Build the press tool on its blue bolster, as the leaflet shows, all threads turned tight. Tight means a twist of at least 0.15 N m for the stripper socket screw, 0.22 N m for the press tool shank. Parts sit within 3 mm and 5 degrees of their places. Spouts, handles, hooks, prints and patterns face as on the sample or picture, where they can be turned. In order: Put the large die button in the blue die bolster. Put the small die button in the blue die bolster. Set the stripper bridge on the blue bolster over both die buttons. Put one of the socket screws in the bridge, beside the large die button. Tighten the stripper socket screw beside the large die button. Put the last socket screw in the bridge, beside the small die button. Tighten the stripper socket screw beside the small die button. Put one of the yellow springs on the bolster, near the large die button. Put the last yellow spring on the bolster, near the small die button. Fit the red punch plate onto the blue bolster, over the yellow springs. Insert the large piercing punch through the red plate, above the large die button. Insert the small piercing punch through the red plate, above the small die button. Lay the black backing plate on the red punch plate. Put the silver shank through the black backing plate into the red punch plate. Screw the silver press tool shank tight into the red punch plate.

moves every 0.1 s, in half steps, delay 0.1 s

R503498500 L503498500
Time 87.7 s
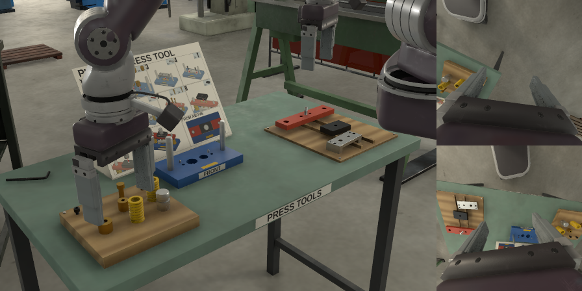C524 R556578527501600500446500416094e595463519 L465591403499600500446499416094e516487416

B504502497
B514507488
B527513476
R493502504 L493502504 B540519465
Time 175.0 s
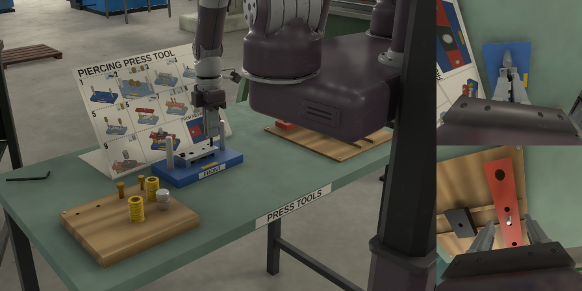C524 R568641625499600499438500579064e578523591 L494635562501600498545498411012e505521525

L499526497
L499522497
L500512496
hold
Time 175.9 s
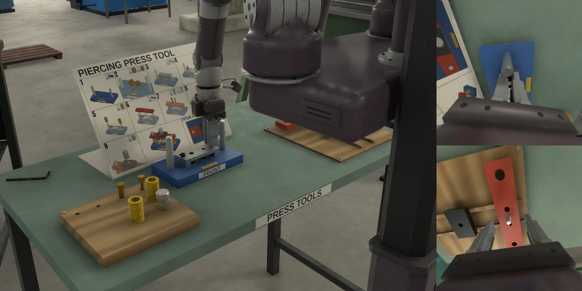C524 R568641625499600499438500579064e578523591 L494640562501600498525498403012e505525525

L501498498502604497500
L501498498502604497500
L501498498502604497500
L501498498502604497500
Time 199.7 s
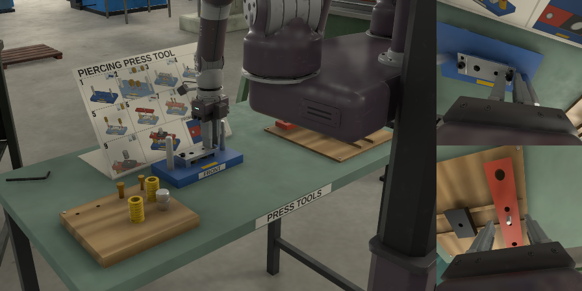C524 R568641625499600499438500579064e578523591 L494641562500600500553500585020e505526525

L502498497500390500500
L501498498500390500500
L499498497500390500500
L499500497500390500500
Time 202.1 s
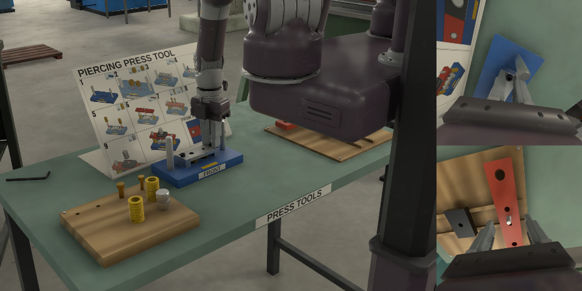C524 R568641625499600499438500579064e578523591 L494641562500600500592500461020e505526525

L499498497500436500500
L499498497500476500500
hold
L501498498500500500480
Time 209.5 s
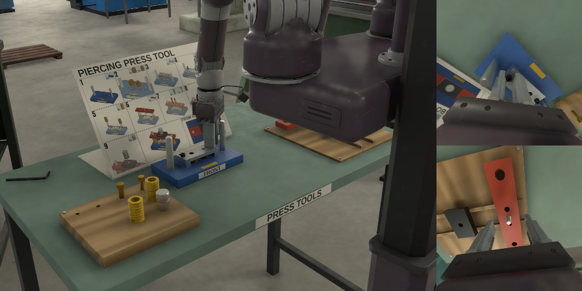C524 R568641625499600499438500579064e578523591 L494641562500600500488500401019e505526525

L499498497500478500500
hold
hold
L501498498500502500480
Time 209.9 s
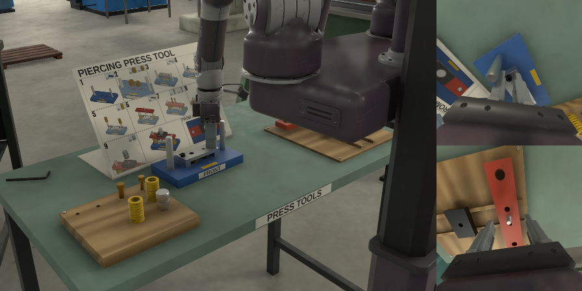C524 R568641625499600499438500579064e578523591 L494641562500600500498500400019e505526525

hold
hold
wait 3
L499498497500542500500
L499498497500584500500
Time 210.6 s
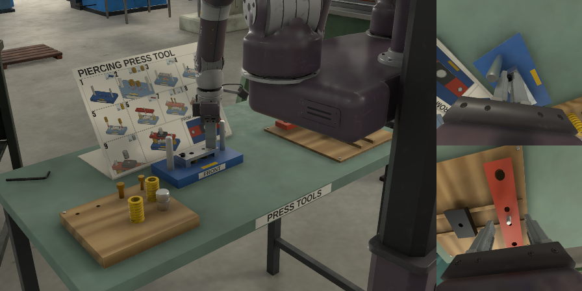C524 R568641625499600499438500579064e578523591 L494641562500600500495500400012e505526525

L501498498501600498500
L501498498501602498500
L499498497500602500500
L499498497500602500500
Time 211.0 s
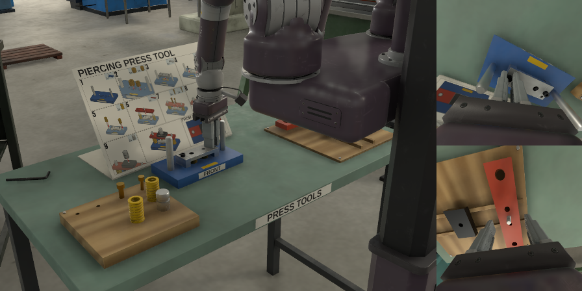C524 R568641625499600500438500579064e578523591 L494641562500600500429500429012e505526525

L499498497500602500500
L499498497501596498500
L501498498500574500500
L501498498500550500500
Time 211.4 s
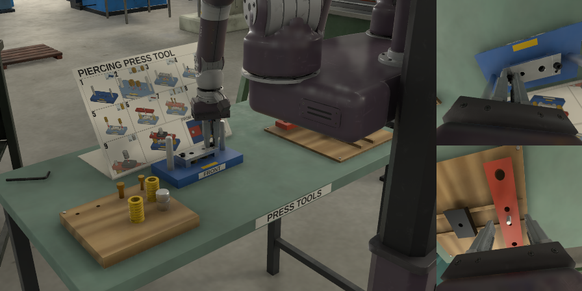C524 R568641625499600499438500579064e578523591 L494641562500600500400500492012e505526525

L499498497500536500500
L499498497500534500500
L500498496500534500500
L499498497500538500500
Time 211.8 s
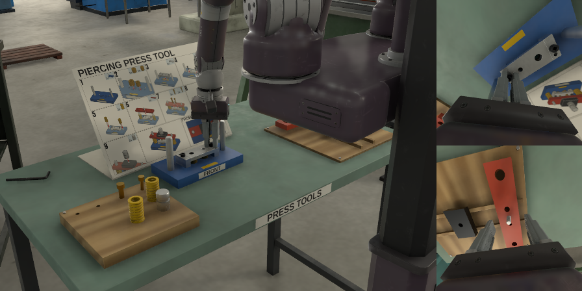C524 R568641625499600499438500579064e578523591 L494641562500600500402500521012e505526525

L499498497501560498500
L501498498501586498500
L499498497502600501500
L499498497502594501500
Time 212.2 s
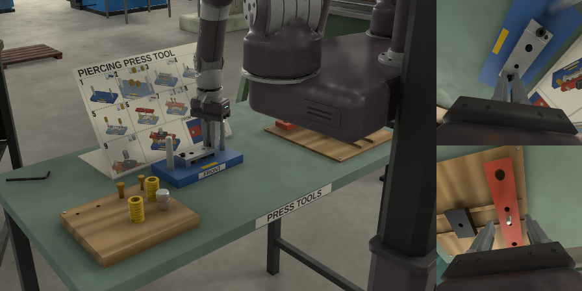C524 R568641625499600499438500579064e578523591 L494641562500600500424500565013e505526525

L499498497500560500500
L499498497500522500500
hold
hold
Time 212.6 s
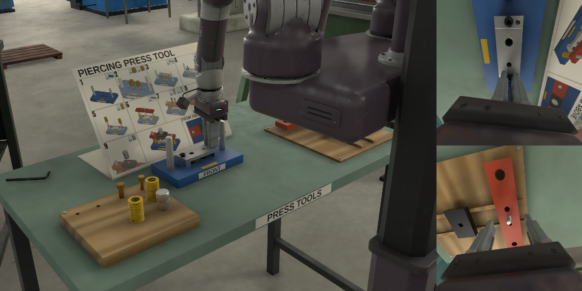C524 R568641625499600499438500579064e578523591 L494641562500600500452500588012e505526525

L501498498500500500510
L501498498500500500508
hold
hold
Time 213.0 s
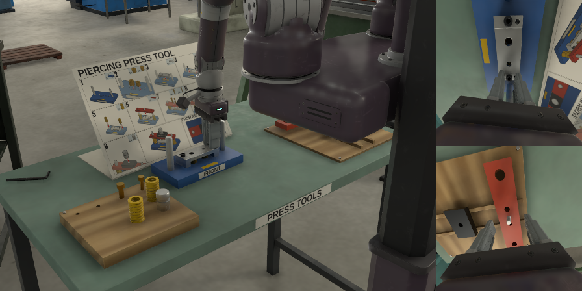C524 R568641625499600499438500579064e578523591 L494641563500600500452500588020e505526525

L500500496500478500500
L500500496500436500500
L499498497500408500500
L498498496500396500500
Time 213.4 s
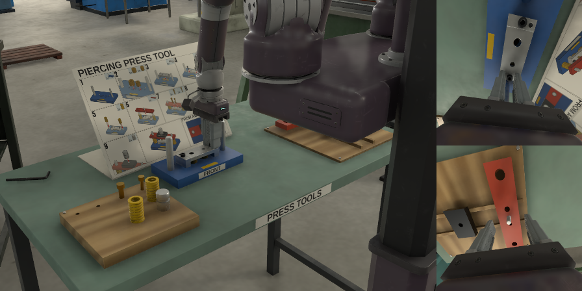C524 R568641625499600499438500579064e578523591 L494641562500600500422500563020e505526525

L499498497502396501500
L499498497499396502500
L501498498500396500500
L501498498500396500500
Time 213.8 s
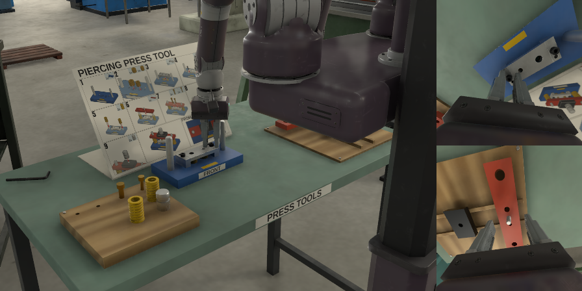C524 R568641625499600499438500579064e578523591 L494641562500600500400500490020e505526525

L499498497500396500500
L499498497500396500500
L499498497502396501500
L499498497502398501500
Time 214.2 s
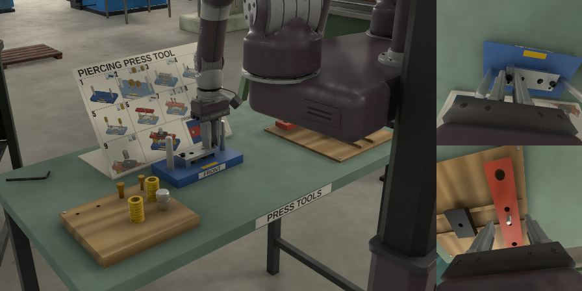C524 R568641625499600499438500579064e578523591 L494641562500600500435500424020e505526525

L502498497500398500500
L502498497500396500500
L499498497500396500500
L499498497500398500500
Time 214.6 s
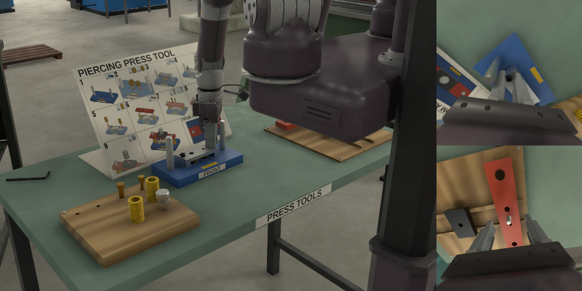C524 R568641625499600499438500579064e578523591 L494641562500600500507500400020e505526525

L499500497500398500500
L499498497502396501500
L499498497501396503500
L501498498500396500500
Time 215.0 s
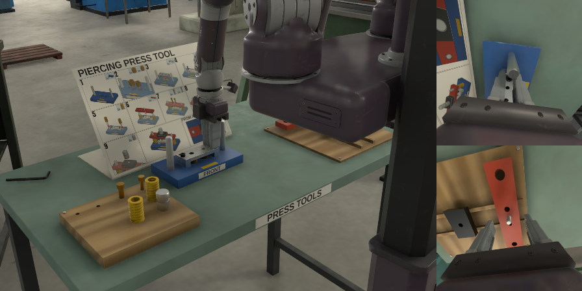C524 R568641625499600499438500579064e578523591 L494641562499600500574501433020e505526525

L501500498500420500500
L499498497500460500500
hold
hold
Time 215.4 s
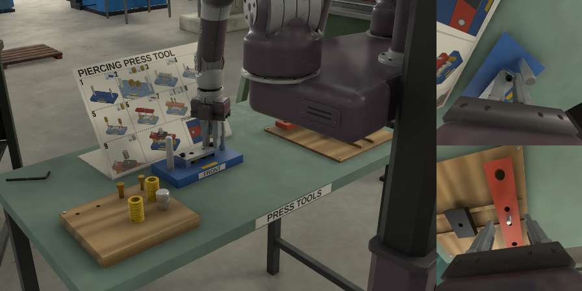C524 R568641625499600499438500579064e578523591 L494641562500600500593500464020e505526525

L499498497500500500480
hold
hold
hold
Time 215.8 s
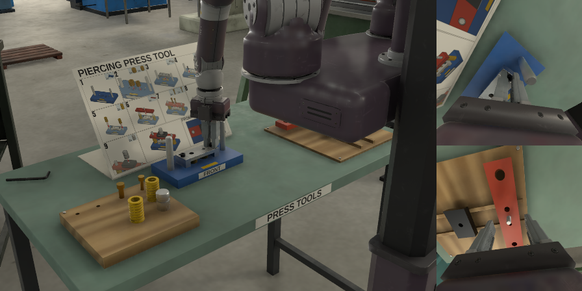C524 R568641625499600499438500579064e578523591 L494641562500600500593500464012e505526525

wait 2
L501498498502542501500
L501498498502584501500
L499498497500600500500
L500498496498598499500
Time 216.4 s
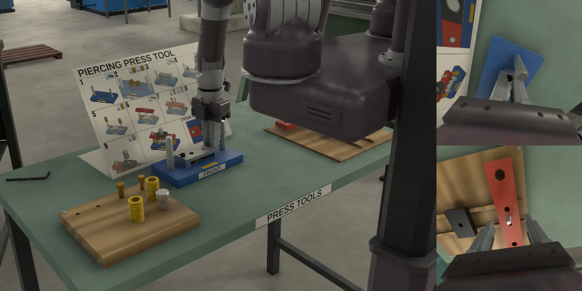C524 R568641625499600499438500579064e578523591 L494641562499600500566501425013e505526525

L499498497498574499500
L499498497501550498500
L501498498501536498500
L499498497500534500500
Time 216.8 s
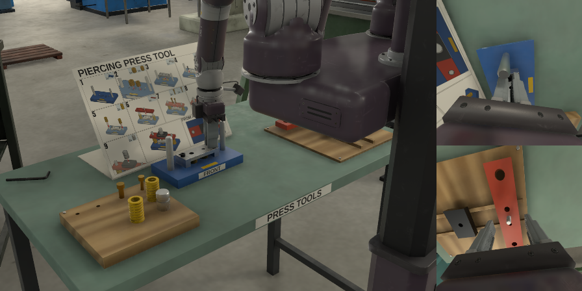C524 R568641625499600499438500579064e578523591 L494641562500600500529500404012e505526525

L499498497500534500500
L499498497500538500500
L501498498500560500500
L501498498500582500500
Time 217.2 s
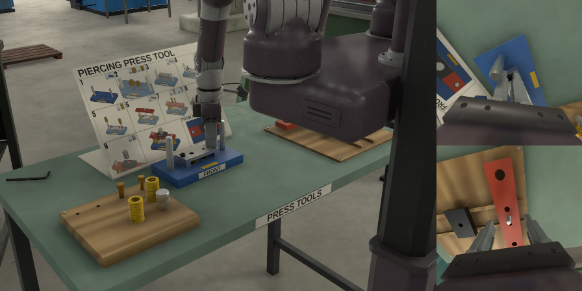C524 R568641625499600499438500579064e578523591 L494641562500600500496500400012e505526525

L499498497500572500500
L499498497500550500500
L499498497500536500500
L501498498501534498500
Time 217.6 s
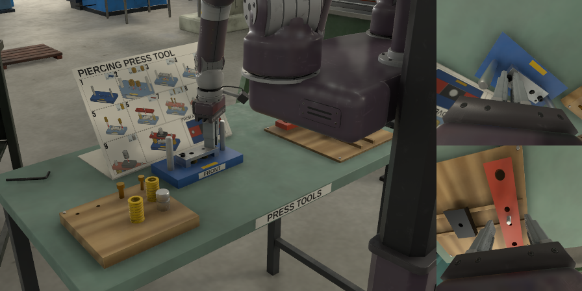C524 R568641625499600499438500579064e578523591 L494641562499600500456500410012e505526525

L501498498501534498500
L499498497500538500500
L499498497500560500500
L501498498500582500500
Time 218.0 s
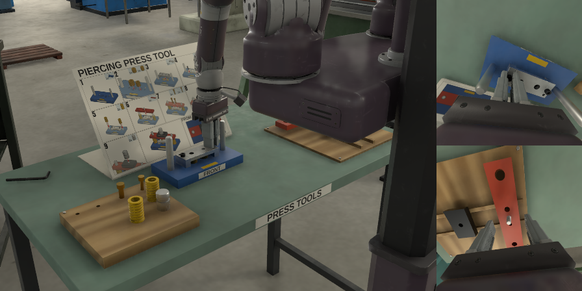C524 R568641625499600499438500579064e578523591 L494641562500600500429500430012e505526525

L499500497500570500500
L499498497500548500500
L500498496500536500500
L500498496500534500500
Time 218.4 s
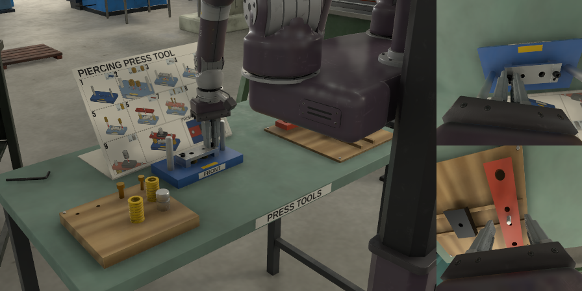C524 R568641625499600499438500579064e578523591 L494641562500600500407500464012e505526525

L499498497500534500500
L499498497500532500500
L501498498500520500500
hold
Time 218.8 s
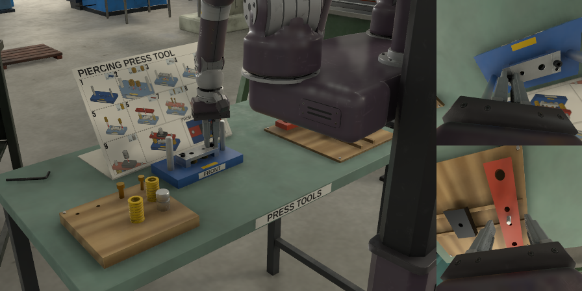C524 R568641625499600499438500579064e578523591 L494641562500600500401499484012e505526525

hold
L499498497501542498500
L499498497501584498500
L499498497500600500500
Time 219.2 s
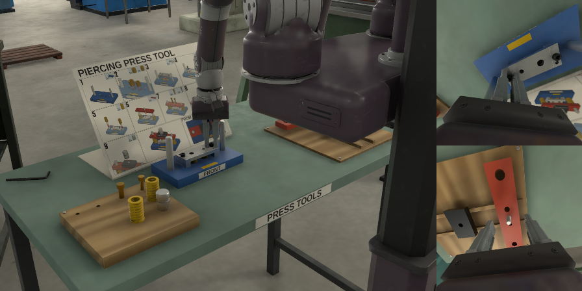C524 R568641625499600499438500579064e578523591 L494641562500600500401500515012e505526525

L499498497502600501500
L499498497500602500500
L499498497500596500500
L501500498500574500500
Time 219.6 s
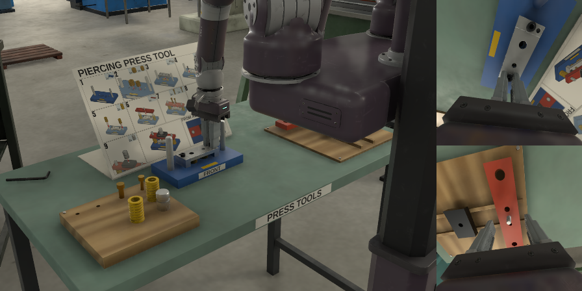C524 R568641625499600499438500579064e578523591 L494641562500600500436500577013e505526525

L501500498500550500500
L499498497500536500500
L499498497501534498500
L499498497501532498500
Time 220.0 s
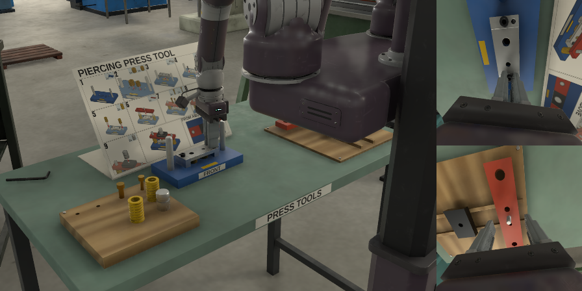C524 R568641625499600499438500579064e578523591 L494641562500600500464500593012e505526525

L499498497500538500500
L499498497502562501500
L501498498500586500500
L501498498500598500500
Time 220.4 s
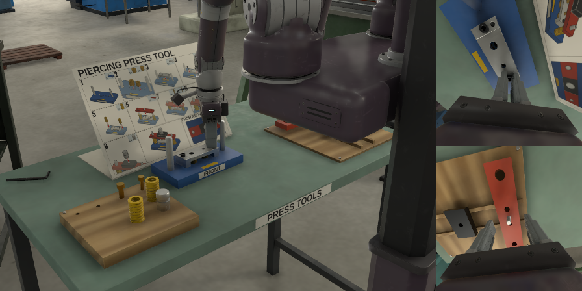C524 R568641625499600499438500579064e578523591 L494641562500600500507500600013e505526525

L499498497501596498500
L499498497501574498500
L499498497500548500500
L499498497502536501500
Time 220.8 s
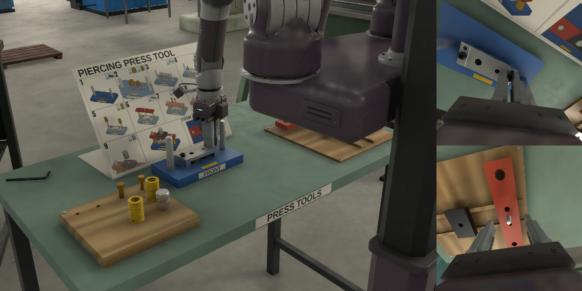C524 R568641625499600499438500579064e578523591 L494641562500600500558500581012e505526525

L501498498500534500500
L502498497500534500500
L499498497500532500500
L499498497500520500500
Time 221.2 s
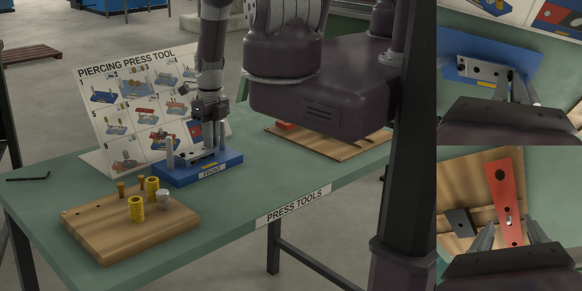C524 R568641625499600499438500579064e578523591 L494641562500600500576500565012e505526525

hold
hold
L499498497500500500510
L501498498500500500508
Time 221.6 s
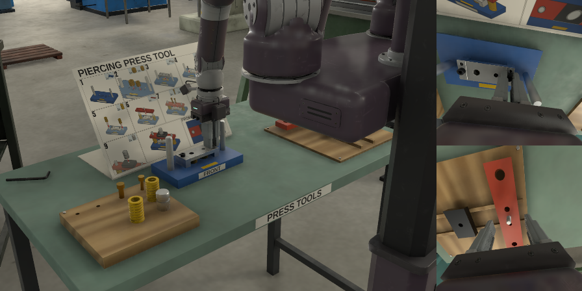C524 R568641625499600499438500579064e578523591 L494641562500600500578501562016e505526525

hold
hold
L500498496500492500500
L500498496502458501500
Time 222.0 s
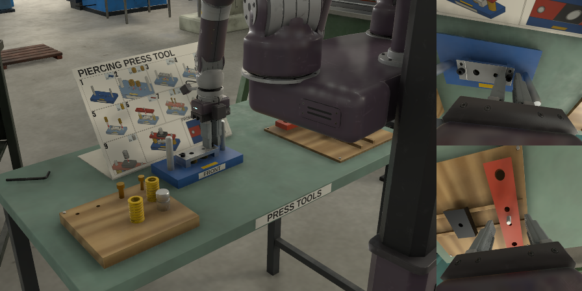C524 R568641625499600499438500579064e578523591 L494641562500600500577501564020e505526525

L499498497502420501500
L499500497500400500500
L499500497500396500500
L499498497500396500500
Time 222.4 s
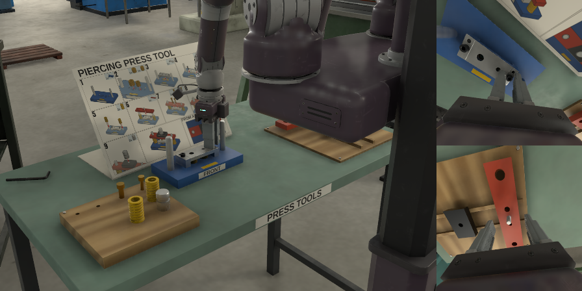C524 R568641625499600499438500579064e578523591 L494641562500600500521500598020e505526525

L499498497500396500500
L499498497500398500500
L499498497502398501500
L501498498500396500500
